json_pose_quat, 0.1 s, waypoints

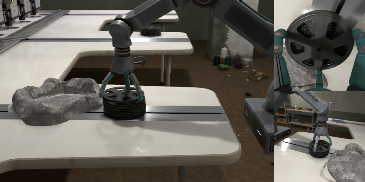R 657 -80 75, 0 0 -100, 14 99 0, 142, tips 0 -87 143, 76 44 143, -76 43 143. Camera 551 1206 552, 4 -94 -34, -100 -4 -1
{"arm": {"position": [0.657, -0.080, 0.075], "rotation": [0.002, 0.070, 0.998, 0.001], "gripper": 0.142, "thumb": [0.000, -0.087, 0.143], "index": [0.076, 0.044, 0.143], "middle": [-0.076, 0.043, 0.143]}}

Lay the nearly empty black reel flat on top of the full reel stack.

{"arm": {"position": [0.656, -0.079, 0.068], "thumb": [0.000, -0.072, 0.148], "index": [0.054, 0.031, 0.150], "middle": [-0.053, 0.031, 0.150]}}
